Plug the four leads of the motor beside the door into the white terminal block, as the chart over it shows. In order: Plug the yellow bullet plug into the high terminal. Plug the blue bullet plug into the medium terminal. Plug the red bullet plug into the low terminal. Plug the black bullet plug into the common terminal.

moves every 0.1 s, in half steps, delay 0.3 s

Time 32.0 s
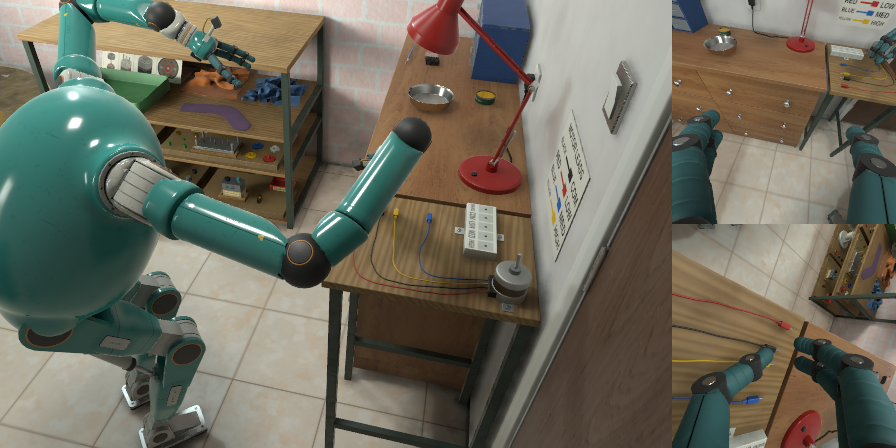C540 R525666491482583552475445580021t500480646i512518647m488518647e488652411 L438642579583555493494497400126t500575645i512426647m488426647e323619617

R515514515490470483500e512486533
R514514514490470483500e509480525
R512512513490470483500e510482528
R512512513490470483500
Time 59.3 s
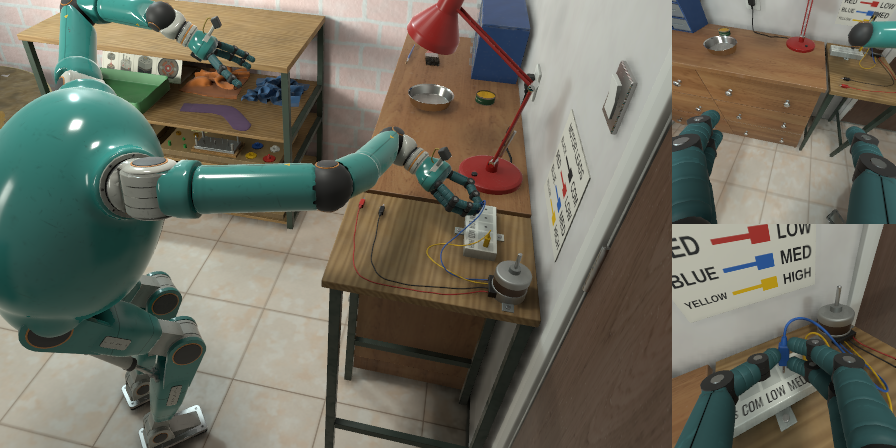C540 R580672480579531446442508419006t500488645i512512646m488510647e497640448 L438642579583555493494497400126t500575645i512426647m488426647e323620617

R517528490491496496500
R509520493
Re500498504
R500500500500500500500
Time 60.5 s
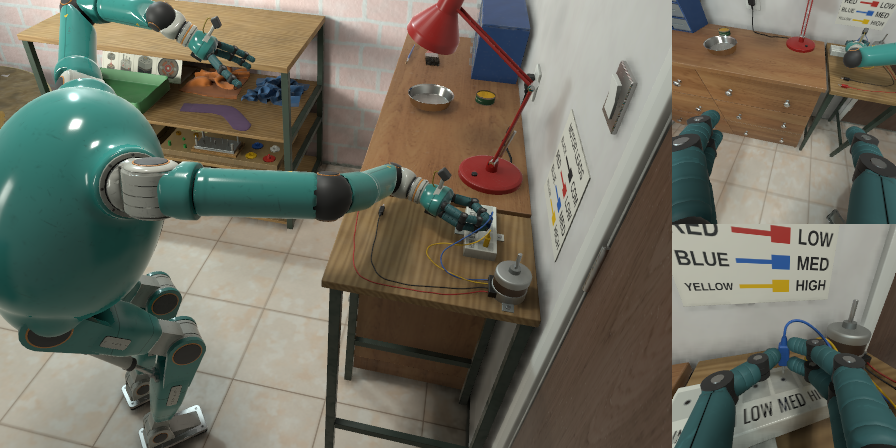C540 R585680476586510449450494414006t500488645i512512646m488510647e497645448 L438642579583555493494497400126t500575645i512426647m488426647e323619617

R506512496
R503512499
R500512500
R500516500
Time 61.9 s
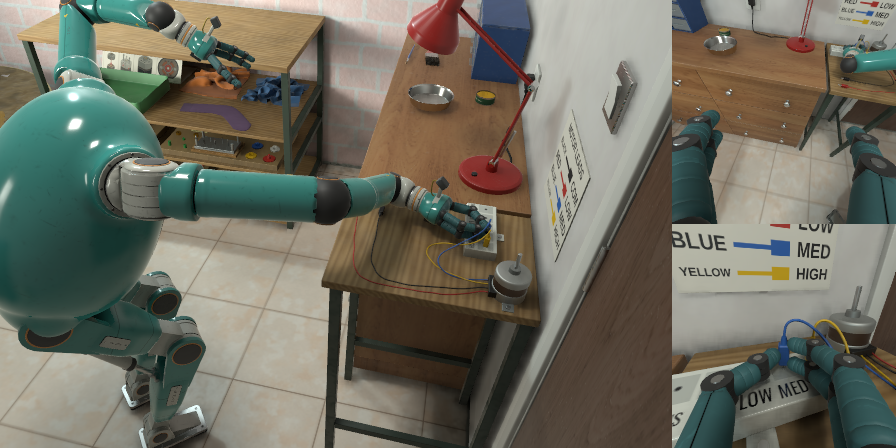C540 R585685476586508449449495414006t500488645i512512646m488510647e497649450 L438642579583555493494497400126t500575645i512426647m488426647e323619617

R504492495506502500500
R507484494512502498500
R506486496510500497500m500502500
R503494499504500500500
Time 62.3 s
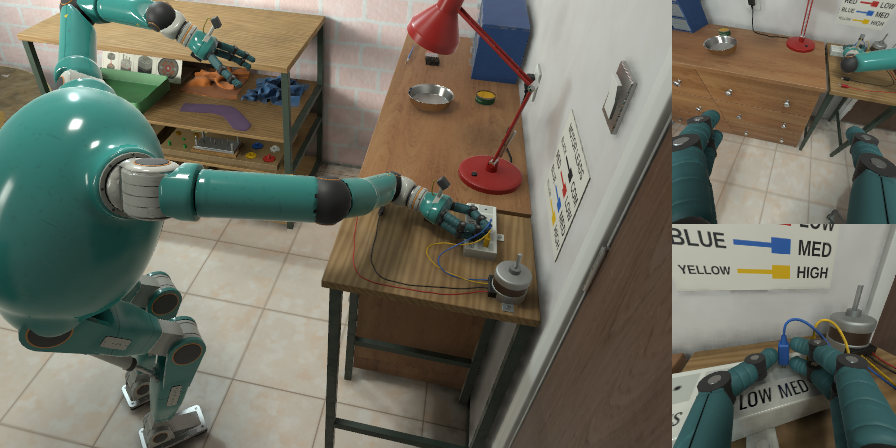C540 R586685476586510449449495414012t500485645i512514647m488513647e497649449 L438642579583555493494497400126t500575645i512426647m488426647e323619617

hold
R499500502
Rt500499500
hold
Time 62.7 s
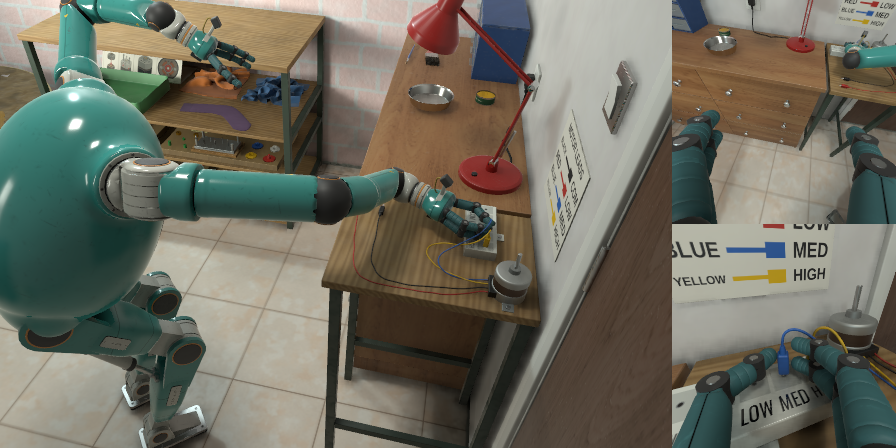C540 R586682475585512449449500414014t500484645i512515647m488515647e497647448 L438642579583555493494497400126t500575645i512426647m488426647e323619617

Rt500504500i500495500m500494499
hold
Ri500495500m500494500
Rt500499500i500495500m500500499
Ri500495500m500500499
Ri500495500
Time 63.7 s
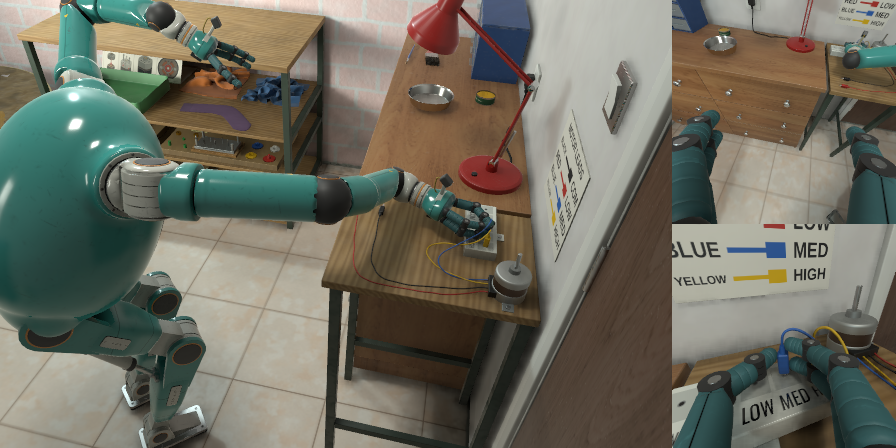C540 R586682475585512449449500414009t500484646i512508647m488513646e497647448 L438642579583555493494497400126t500575645i512426647m488426647e323619617

R500504500m500479490
R500510500t500526485i500479489
R500516500
R500522500
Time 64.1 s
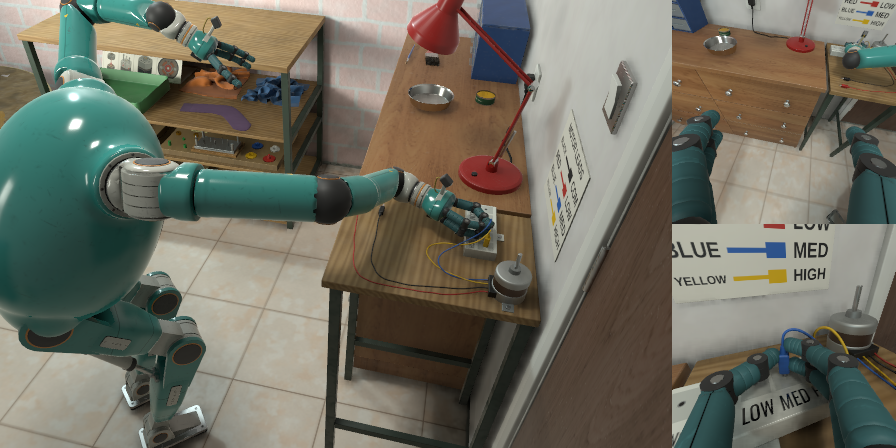C540 R586682475585512449449500414004t500488645i512507646m488511646e497647448 L438642579583555493494497400126t500575645i512426647m488426647e323619617

R498526499
R498530499
R500532500
hold
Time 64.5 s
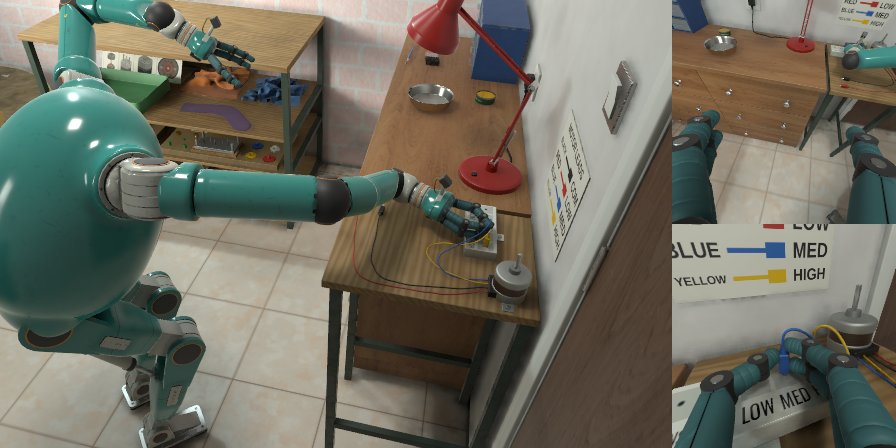C540 R586683475585511449449500414004t500488645i512507646m488511646e497648449 L438642579583555493494497400126t500575645i512426647m488426647e323619617

hold
hold
R498512499
R498502499
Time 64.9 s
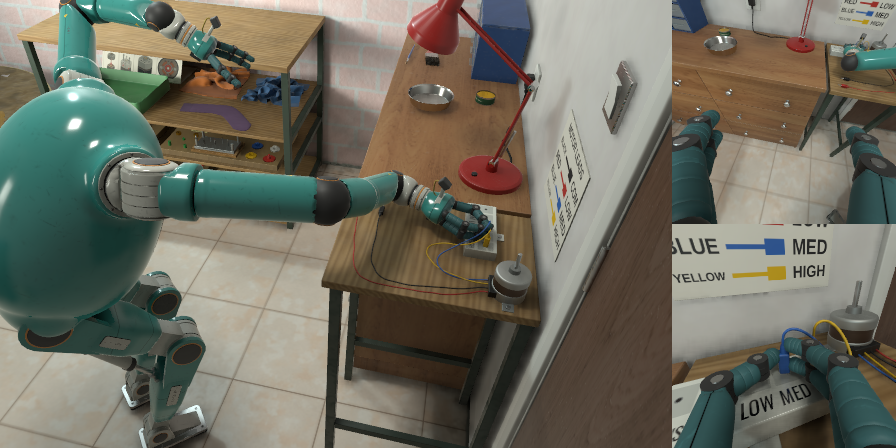C540 R586684475585510449449501414004t500488645i512507646m488511646e497649449 L438642580583555493494497400126t500575645i512426647m488426647e323619617

R500498500
R498498499
R498498499
hold
hold
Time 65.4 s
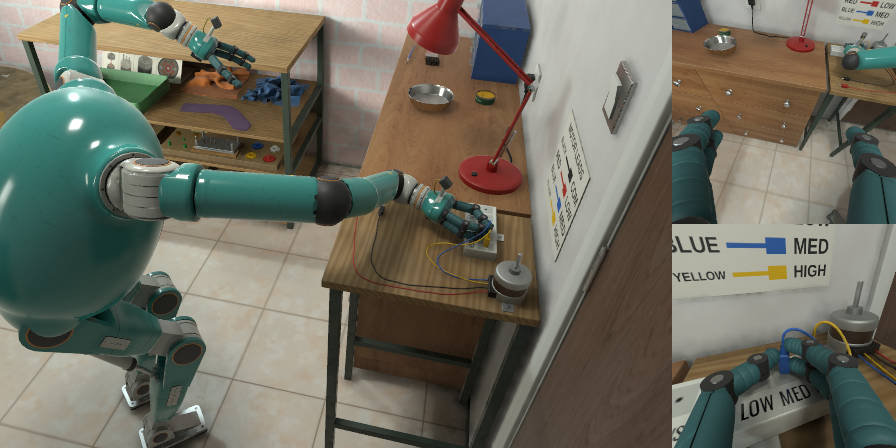C540 R586684475585512449449500414004t500488645i512507646m488511646e497648449 L438642579583555493494497400126t500575645i512426647m488426647e323619617

Rt500523487i500482490m500481491
R500500500t500512494i500493495m500491496
Rt500498499i500506499m500503499
R498500499t500493501i500511501m500508501
R496500500t500492501i500511501m500508501
R491500505t500493501m500506501
R480498511t500497500i500503500m500502500
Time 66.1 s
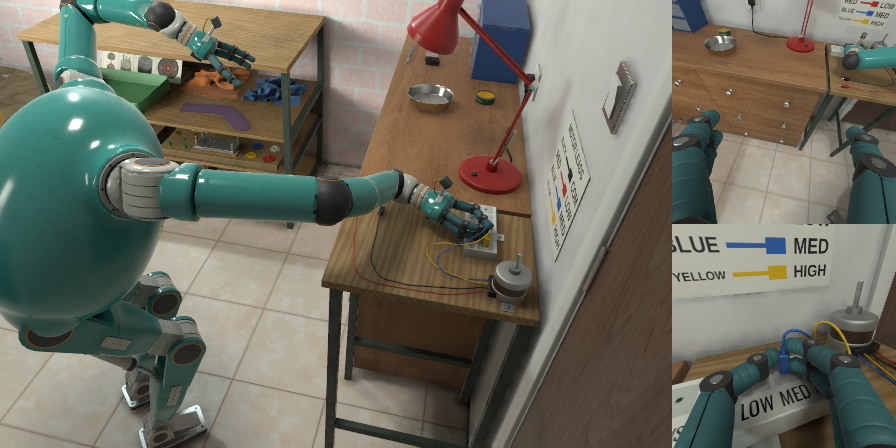C540 R586684475585512449449500414006t500487645i512509646m488512646e497648449 L438642579583555493494497400126t500575645i512426647m488426647e323619617

R471494518502500501500t500499500
R469488518513498505500t500501500
R470482516526494511500
R468480515533494516500
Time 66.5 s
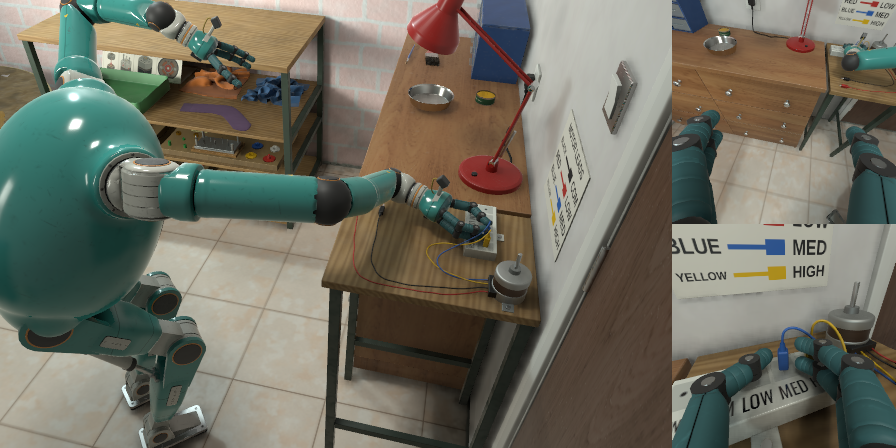C540 R584684476585512449449500414023t500479646i512519647m488519647e497648448 L438642579583555493494497400126t500575645i512426647m488426647e323619617

R463482517532496517500
R457482519531498519500
R455482520530500521500e498470480
R451484523528502520500
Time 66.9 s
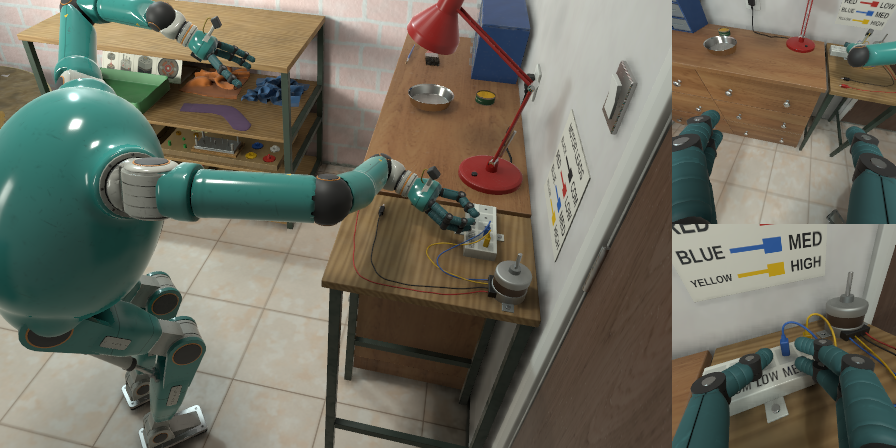C540 R577681480586526455451511413022t500480645i512519647m488519647e497643442 L438642579583555493493497400126t500575645i512426647m488426647e323619617

R449486524528504522500
R449488524527506524500
R446490525525510523500
R448490526523512523500
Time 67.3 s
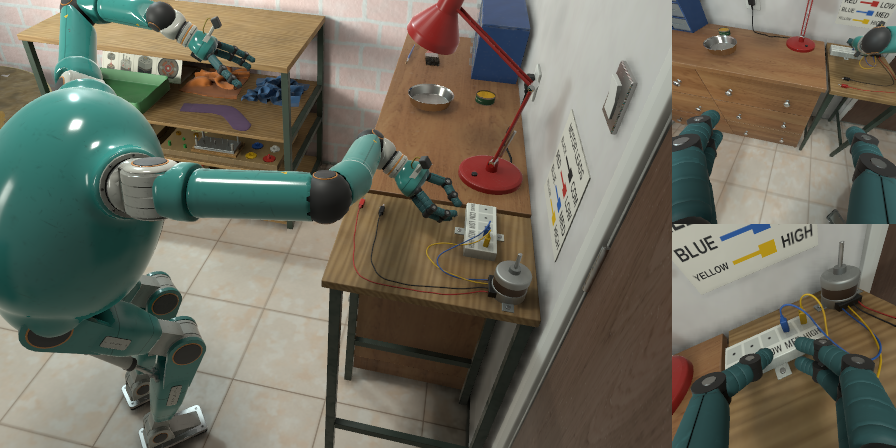C540 R567677485580548464450523417022t500480645i512519647m488519647e496637437 L438642579583555493494497400126t500575645i512426647m488426647e323620617

R448492526523516523500
R449494524523518523500
R451496523521520522500
R457498521520522519500
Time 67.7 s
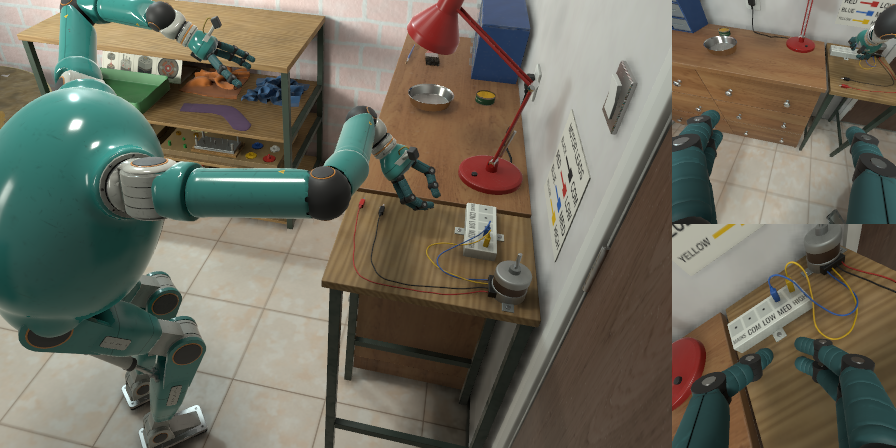C540 R555675491568567471440530426022t500480645i512519647m488519647e496634436 L438642579583555493494497400126t500575645i512426647m488426647e323620617

R459498520520522519500
R460500518520524519500
R463502517519526517500e500488506
R465504516519526517500e500480506
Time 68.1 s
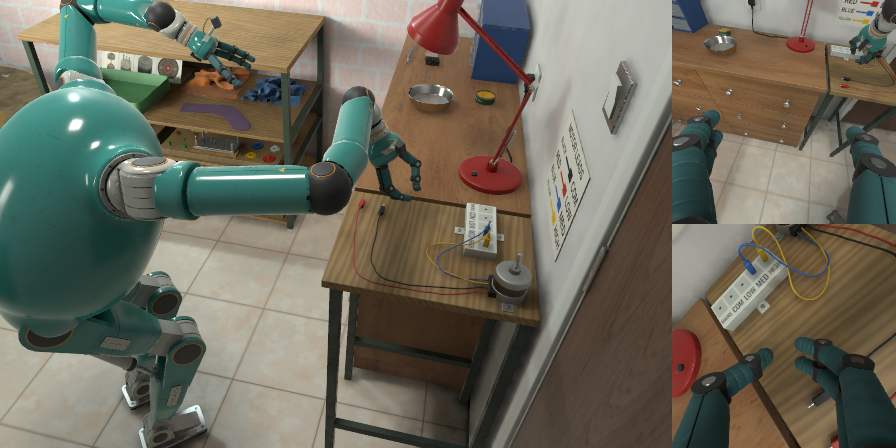C540 R544675497553581475425530441022t500480645i512519647m488519647e496634439 L438642579583555493494497400126t500575645i512426647m488426647e323620617

R465502516519526517500
R468504515520526515500
R471506514518528514500
R472508510518528514500
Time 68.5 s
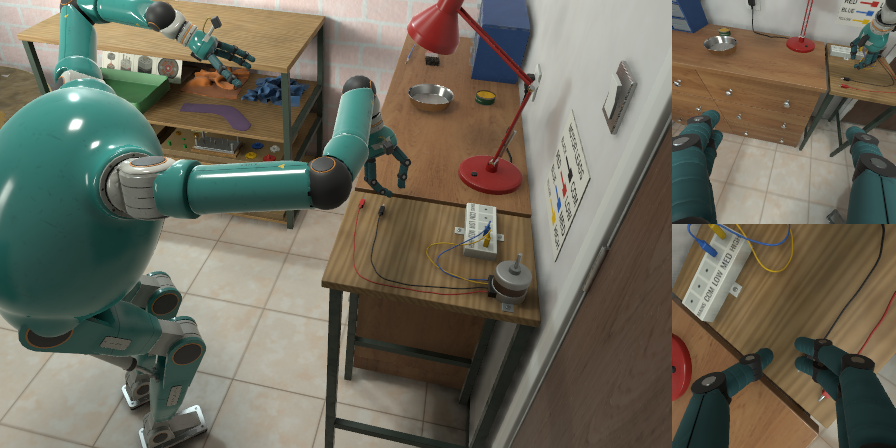C540 R535675501537591480412527461022t500480645i512519647m488519647e496632441 L438642579583555493494497400126t500575645i512426647m488426647e323619617

R474508511519528512500
R477508510520528510500
R479508509520528510500
R482510508520530510500
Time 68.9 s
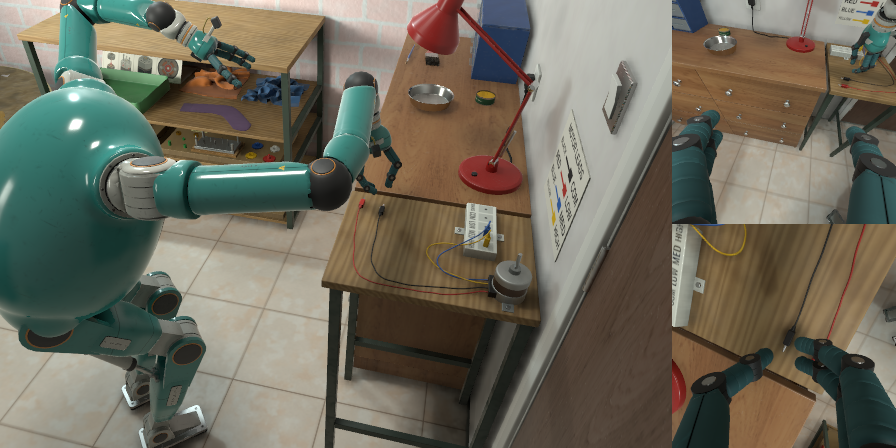C540 R528676504523596487404521484022t500480645i512519647m488519647e496633440 L438642579583555493494497400126t500575645i512426647m488426647e323619617

R482510508520530510500
R482510506520528510500
R485514505518526508500
R487524505511518505500
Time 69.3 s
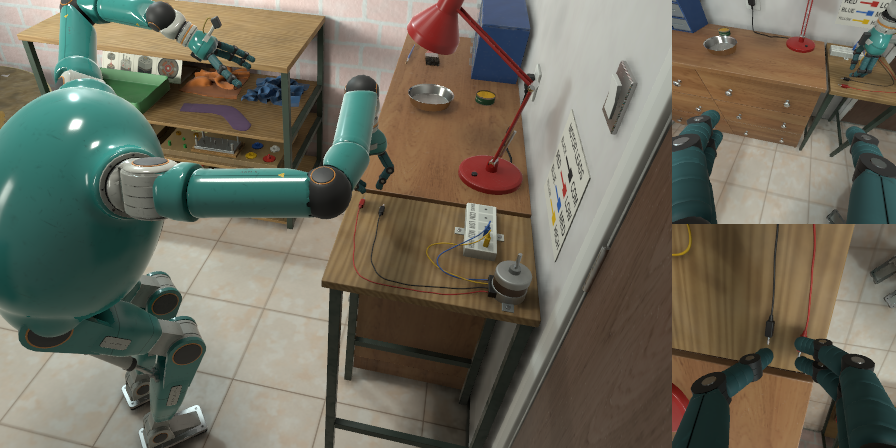C540 R523678506514599498401514509022t500480645i512519647m488519647e496636437 L438642579583555493494497400126t500575645i512426647m488426647e323619617

R487530505
R492522503502502501500e500504496
Re499496493
hold
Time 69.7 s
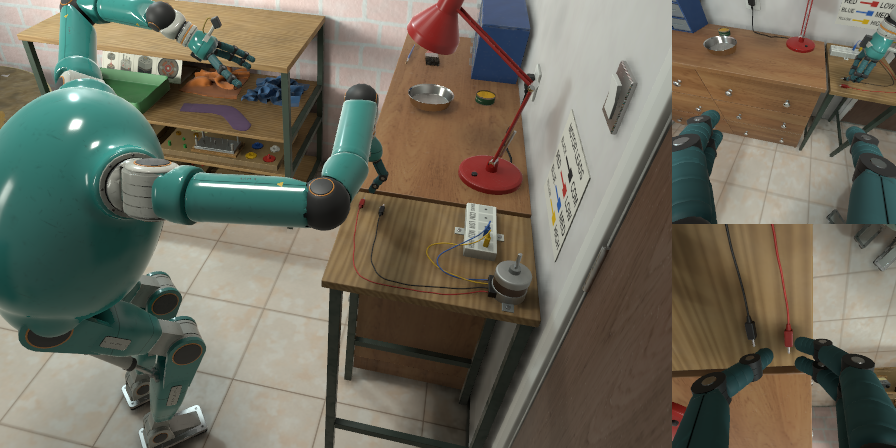C540 R519682508509599508404507528022t500480645i512519647m488519647e496638433 L438642579583555493494497400126t500575645i512426647m488426647e323619617

hold
R501514503500498500500
R503528503499496502500
R502530501499496502500
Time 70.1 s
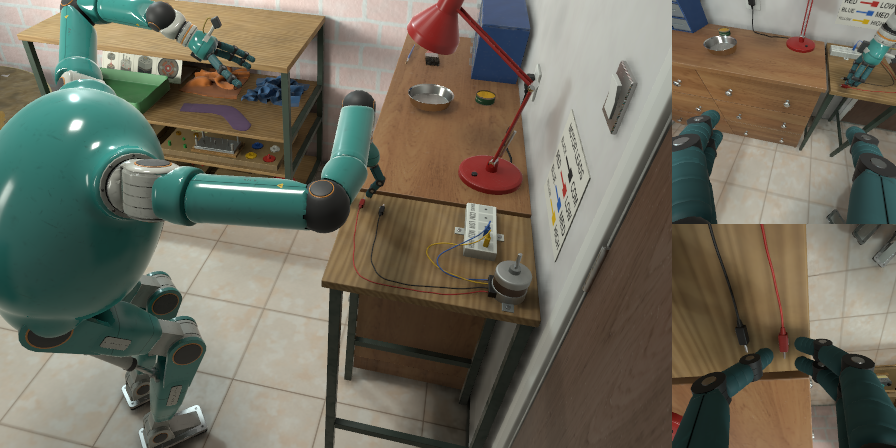C540 R518685508509599509405506529022t500480645i512519647m488519647e496638432 L438642579583555493494497400126t500575645i512426647m488426647e323620617

R501524498
R500518500
R500512500
R500508500
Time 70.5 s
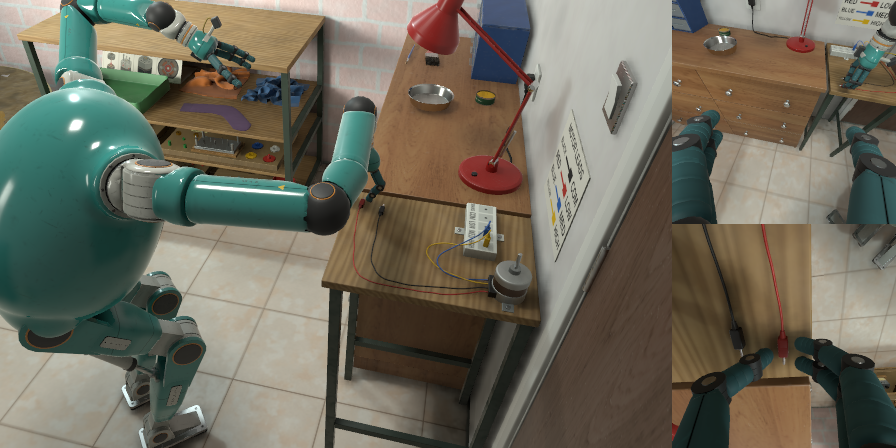C540 R519689509508599509404505527022t500480645i512519647m488519647e496641432 L438642579583555493494497400126t500575645i512426647m488426647e323620617

hold
hold
Rt500505500i500496500m500495500
R501500498
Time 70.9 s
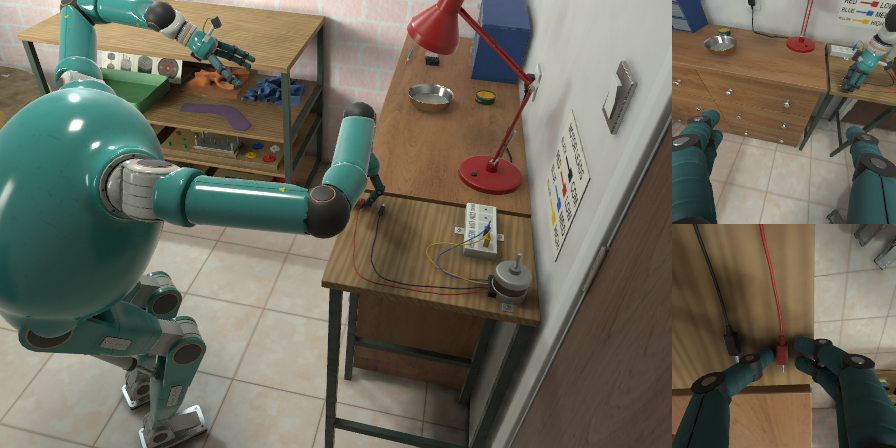C540 R518692509508599509404505527021t500480645i512519646m488519647e496642432 L438642579583555493494497400126t500575645i512426647m488426647e323620617

Rt500505500m500495500
Rt500505500i500496500m500495500
Rt500505500i500496500m500495500
Rt500505500i500496500m500495500
Rt500502499i500499500m500498499
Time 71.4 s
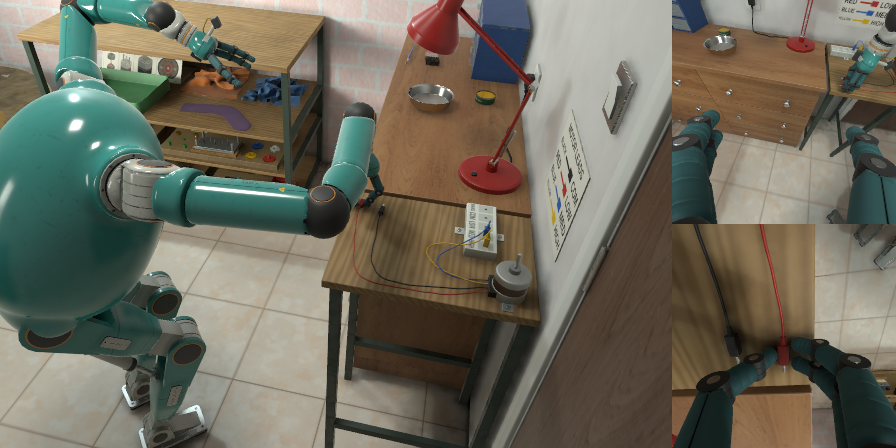C540 R519692509508599509404505527013t500485645i512515646m488514647e496642432 L438642579583555493494497400126t500575645i512426647m488426647e323620617

Rt500507496i500496498m500495497
Rt500512494i500492497m500491496
R499498502t500513494i500491496m500490496
R499490502i500490496
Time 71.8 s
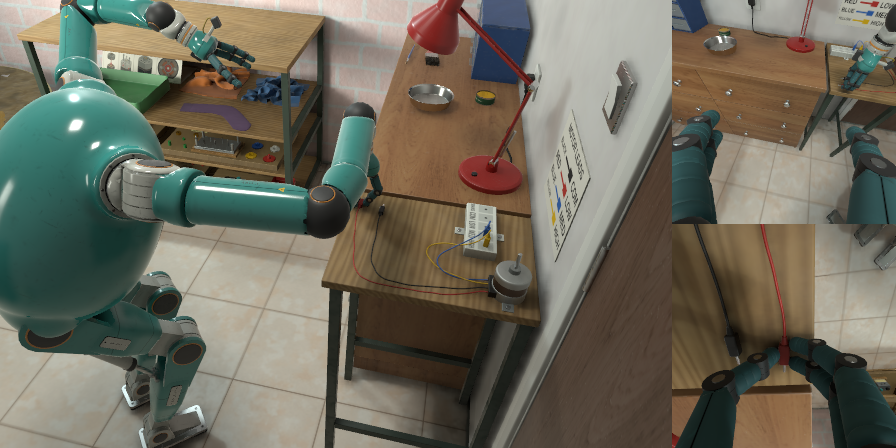C540 R519692509508599509404505527009t500487646i512514647m488512647e496642432 L438642579583555493494497400126t500575645i512426647m488426647e323620617

R502482501m500490496
R503472499
R500468500
R500478500
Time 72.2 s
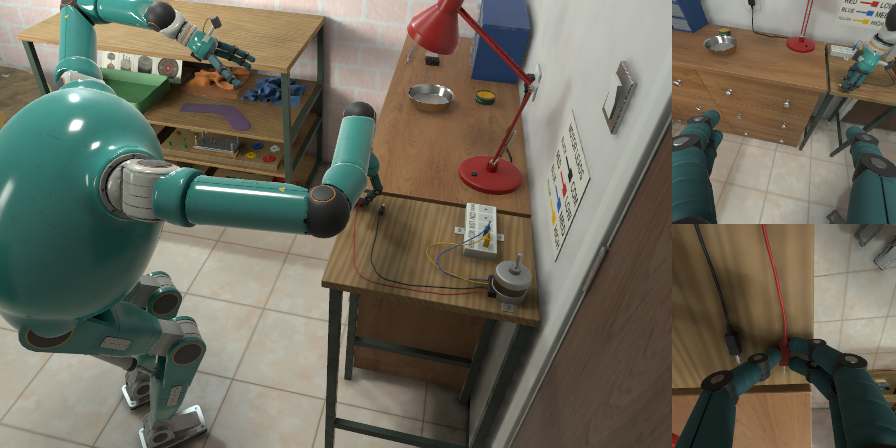C540 R518691509508599509404505527007t500488645i512513646m488512646e496641432 L438642579583555493494497400126t500575645i512426647m488426647e323620617

R500492500
hold
hold
R502490501489488495500t500514493i500488495m500488495
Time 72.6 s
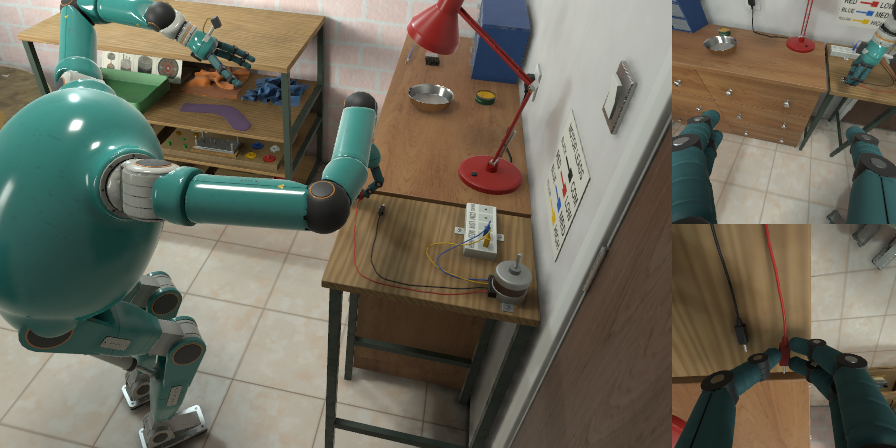C540 R519685509508599509404505527007t500488645i512513646m488512646e496639432 L438642579583555493494497400126t500575645i512426647m488426647e323620617

R504480502480476492500t500522488i500482492m500481491
R506478500478470491500t500525486i500480490m500479490
R510480497476470490500
R514480497477472488500
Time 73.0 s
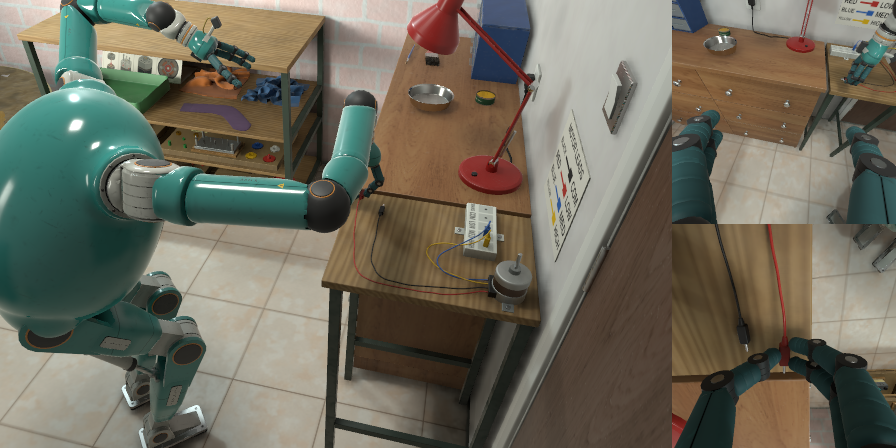C540 R519684508509599506403507523007t500488645i512513646m488512646e496639434 L438642579583555493494497400126t500575645i512426647m488426647e323620617

R519480497477472488500i500480491e499478523
R522482494477472488500e498466521
R526482494477472488500e499470519
R527486492477472486500e496474516
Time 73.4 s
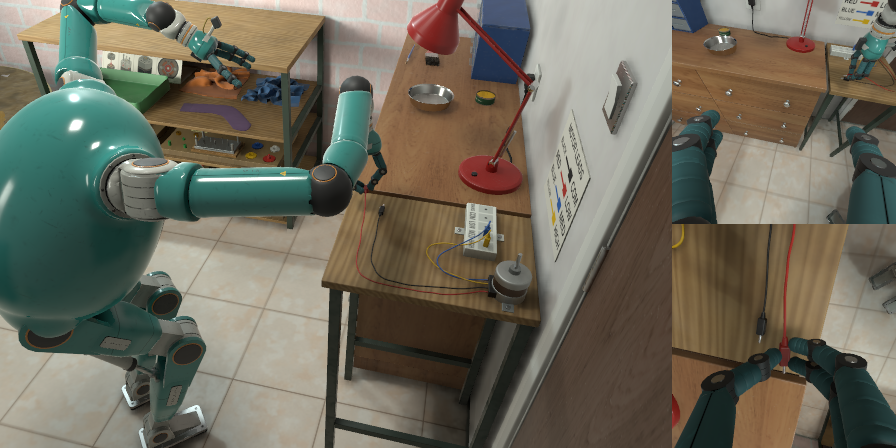C540 R521680508517598491401517500006t500489644i512513646m488511646e497636441 L438642579583555493494497400126t500575645i512426647m488426647e323620617

R532486490477472486500e495466513
R536486487478474485500
R539486488476474484500
R542490487476474484500
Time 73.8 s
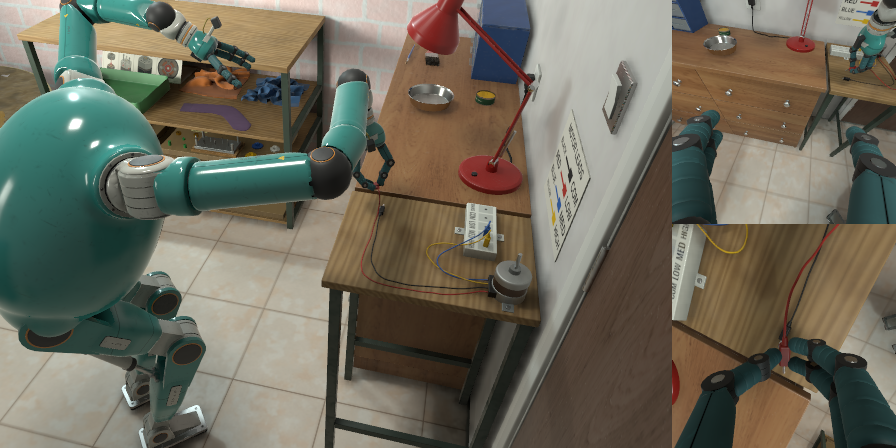C540 R527676506529594479406523475006t500489644i512513646m488511646e496629446 L438642579583555493494497400126t500575645i512426647m488426647e323619617

R545490484477476482500
R548490483475478481500
R553492483475478481500
R557494482473480480500
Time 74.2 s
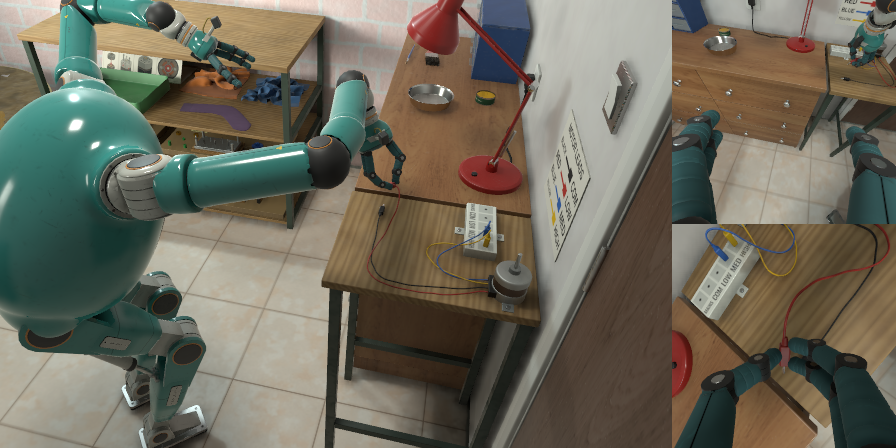C540 R536673503544585471416527452006t500489644i512513646m488511646e495626447 L438642579583555493494497400126t500575645i512426647m488426647e323620617

R559496479473482480500
R560500479473482480500
R561502478472484480500
R562504480472486480500
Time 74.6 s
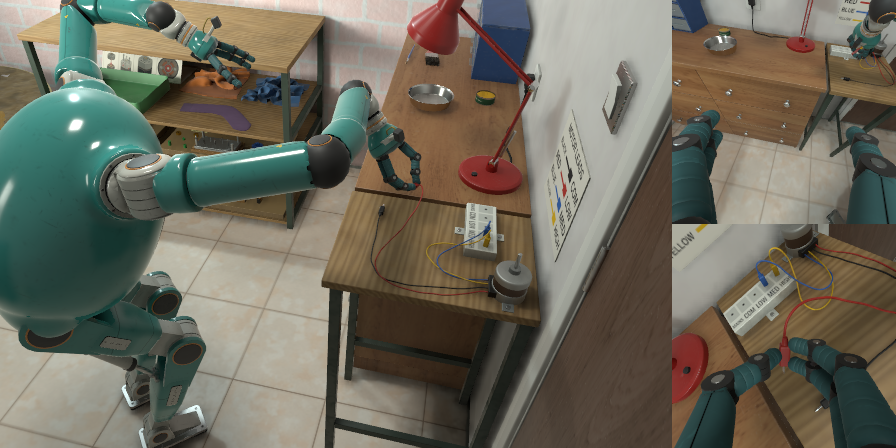C540 R548671499561571464430527434006t500489644i512513646m488511646e495626447 L438642579583555493494497400126t500575645i512426647m488426647e323620617

R562506480470490479500
R562508480470492479500
R560510479469492481500
R556512480466494482500e501520524
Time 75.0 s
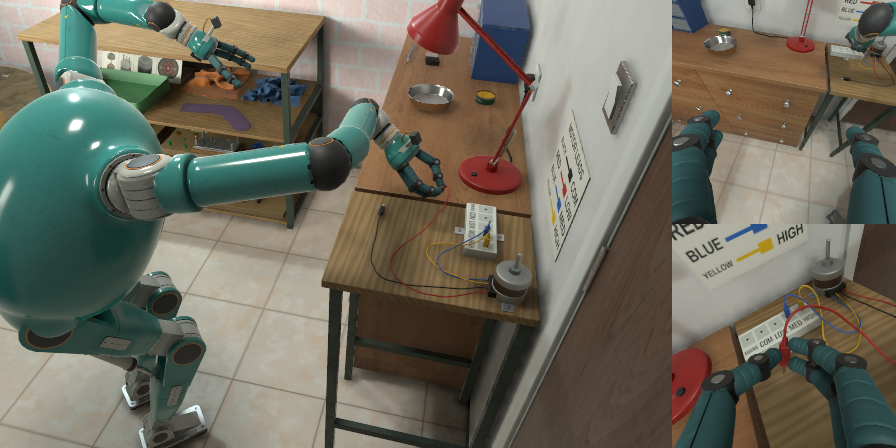C540 R562670494574552458442521421006t500489644i512513646m488511646e496627448 L438642579583555493494497400126t500575645i512426647m488426647e323620617

R551516482466496482500e499522528
R545518484466496484500
R541522484467498486500
R536526487480498492500t500523487i500480490
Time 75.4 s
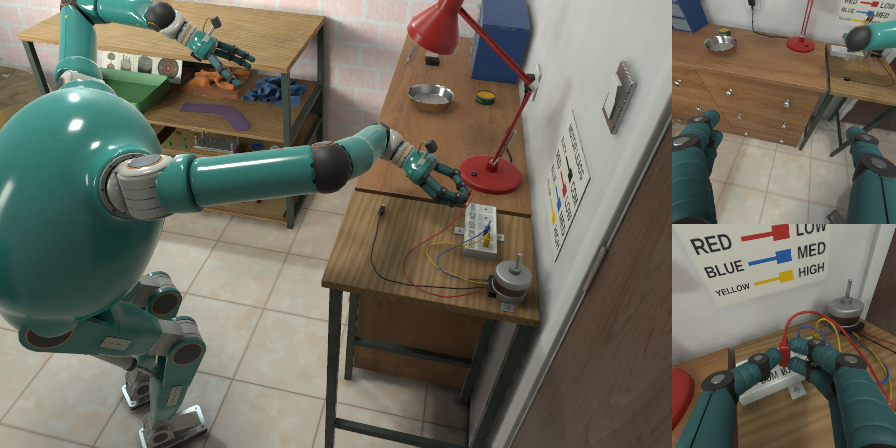C540 R575672489583530452448508415006t500489644i512513646m488511646e496632453 L438642579583555493494497400126t500575645i512426647m488426647e323619617

R529528488493498497500
R516518492498500499500
R505506498
hold
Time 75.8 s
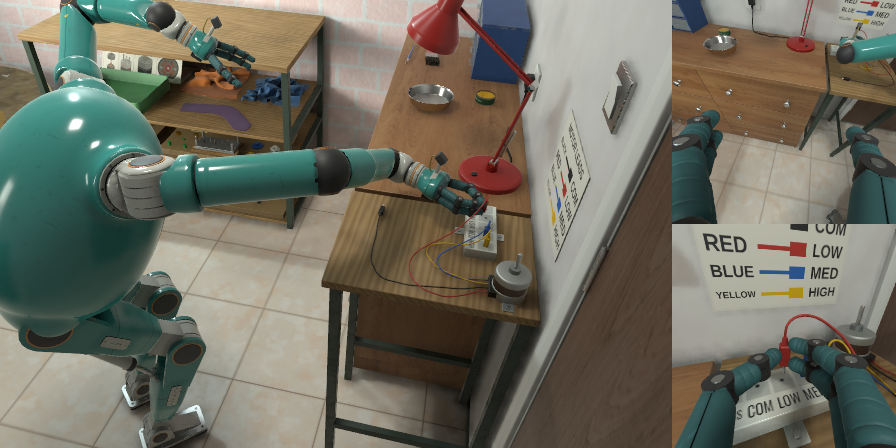C540 R585676485585510449450494414006t500489644i512513646m488511646e496639459 L438642579583555493494497400126t500575645i512426647m488426647e323619617

hold
R499506502503500499500
R498514504
R500516504502498501500
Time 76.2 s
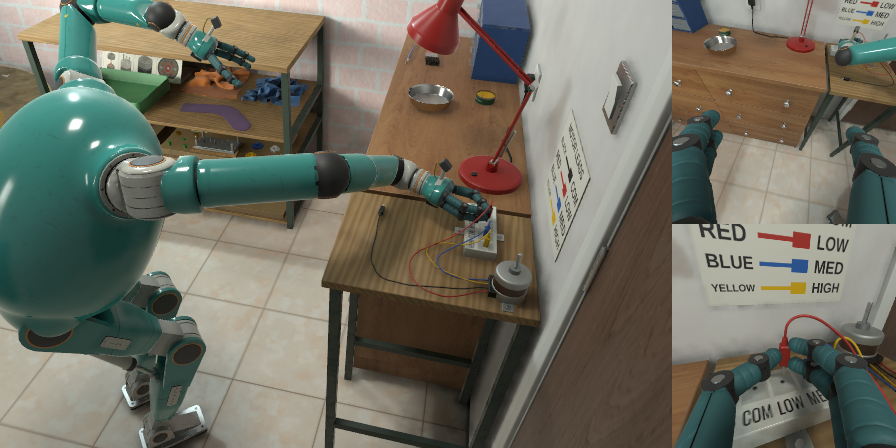C540 R587678484585510449449493414006t500489644i512513646m488511646e496641460 L438642579583555493494497400126t500575645i512426647m488426647e323619617

R502512501
R503510497500500500500
R506510496
R503512497
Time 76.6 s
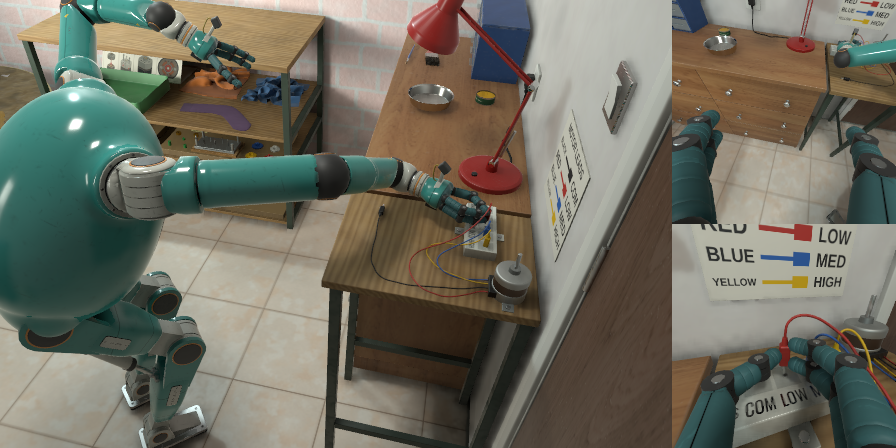C540 R587681485586510450450494414006t500489644i512513646m488511646e496643461 L438642580583555493494497400126t500575645i512426647m488426647e323619617

R500512500
R499516502
R499518502
hold
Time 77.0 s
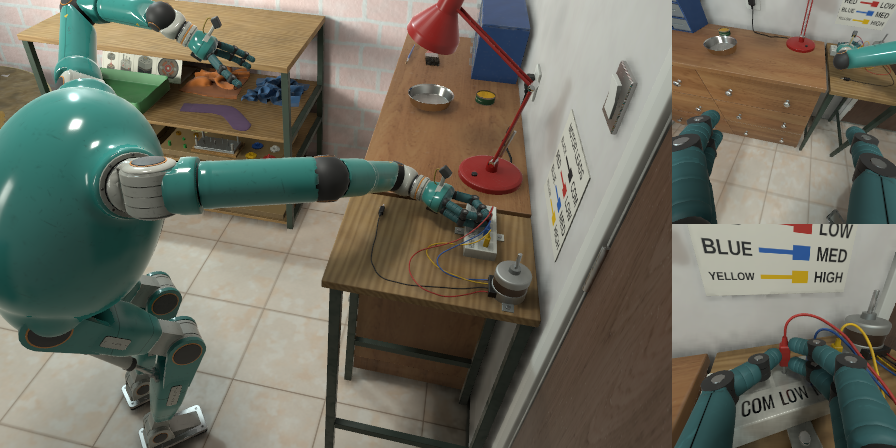C540 R587683484586510450450494414006t500489644i512513646m488511646e496644461 L438642579583555493494497400126t500575645i512426647m488426647e323619617

hold
hold
Rt500522489i500481491
R500504500t500511495i500490496m500490496
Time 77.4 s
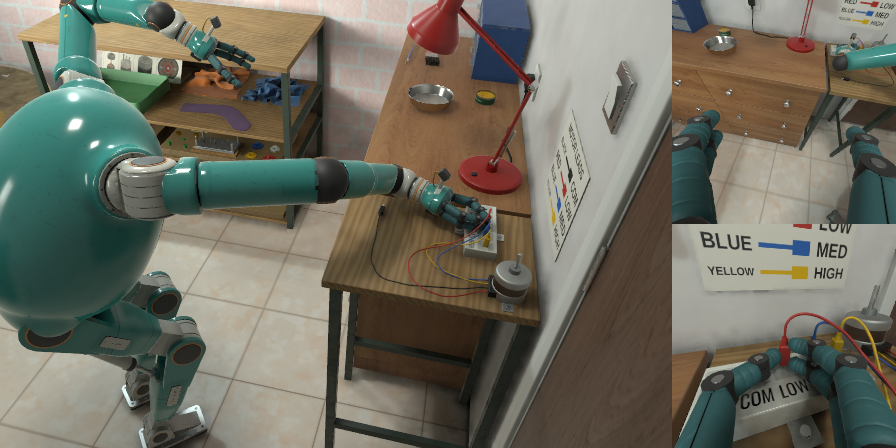C540 R587685484586509449450494414006t500489644i512512646m488511646e496646462 L438642579583555493494497400126t500575645i512426647m488426647e323619617

R502502501t500499500i500500501m500500501
R502502501t500499500i500502500m500502500
R500500500502500501500t500498500i500502500m500502500
R503492497507500499500
R505486493512502498500
R504488495509502499500
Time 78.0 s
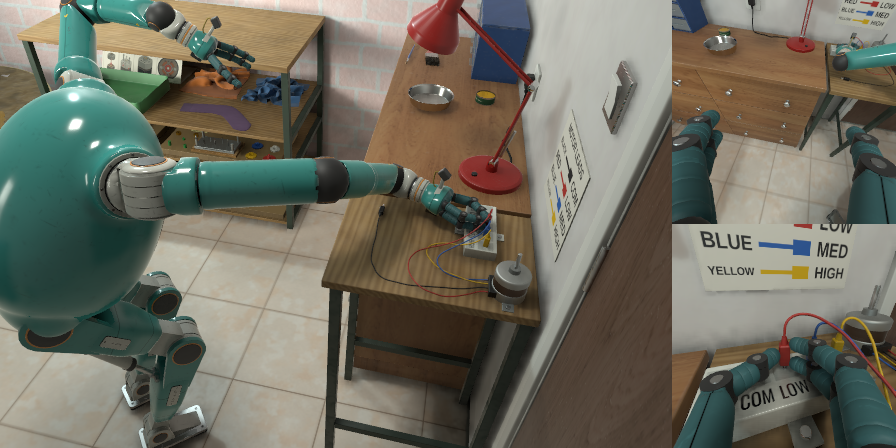C540 R587685484586510450450494414009t500487645i512514647m488513647e496646462 L438642579583555493494497400126t500575645i512426647m488426647e323619617

Ri500499500
Rt500500499
hold
Rt500503501i500497501m500495500
